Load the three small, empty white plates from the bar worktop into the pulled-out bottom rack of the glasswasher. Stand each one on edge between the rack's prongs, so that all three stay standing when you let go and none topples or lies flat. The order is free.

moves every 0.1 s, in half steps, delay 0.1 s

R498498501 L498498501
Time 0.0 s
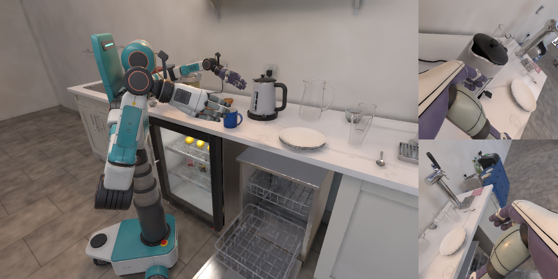C528 R498554410551546572577512438093t515490622i521603619m504605623r487605619l472601598e426605370 L533576557521536409409474469093t515510622i521397619m504395623r487394619l472398598e429574629

Rt500504500i500497501m500496500r500496500l500498501 L494492506
R500500500t500507500i500494502m500493500r500493500l500495503 L479480516498498497500
Rt500510500i500491503m500490500r500490500l500493504 L465468527495498496500
Rt500511500i500490503m500489500r500490500l500494503 L455460534494498497500
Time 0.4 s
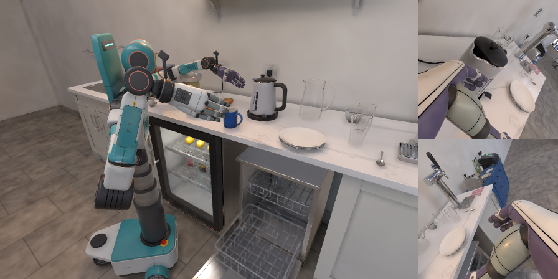C528 R499554410551546572577512438090t515495622i521599620m504600623r488600620l472598600e426605370 L531574559522534409409474468093t515510622i521397619m504395623r487394619l472398598e427574630

Rt500511500i500489502m500489500r500489500l501493503 L445450540494498494500
Rt500511500i500489501m500489500r500489500l501492503 L434442546493498492500
R497498499t500510500i500489501m500489500r500489500l501491503 L427438546493498492500
Rt500507500i500490500m500488500r500489500l500490503 L422438541496498493500
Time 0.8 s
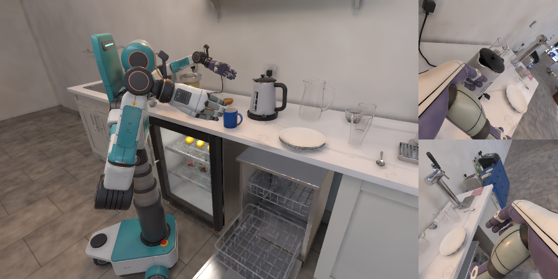C528 R499554410551546572577512438063t515508622i521586623m504587623r488587620l472589604e426605370 L518562568526529408408477467093t515510622i521397619m504395623r487394619l472398598e413572633

Rt500506500i500494500m500489500r500490500l500491502 L418440534498500492500
Rt500505500m500495500r500496500l500492502 L414438527497500490500
Rt500506500i500496500m500497500r500496500l500497501 L411440520500500491500
Rt500499500i500499500l500498500 L408442512502500492500
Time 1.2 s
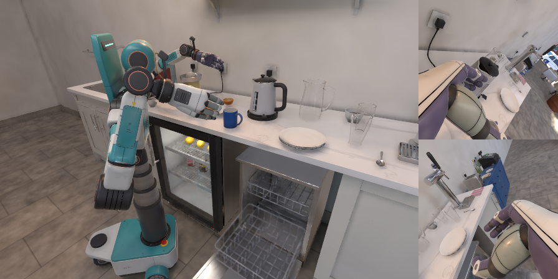C528 R499554410551546572577512438045t515517622i521578623m504575623r488577620l472578607e426605370 L498547576529525408407483466093t515510622i521397619m504395623r487394619l472398598e390569632

Rt500505498i500493499m500496499l500498500 L406444504504502491500e432504485
Rt500498500i500499500m500499500 L406448495507502492500e437512485
Rt500502500i500498500 L406454484507502492500e445512483
Rt500503500m500500501 L410458475508502493500e453514485
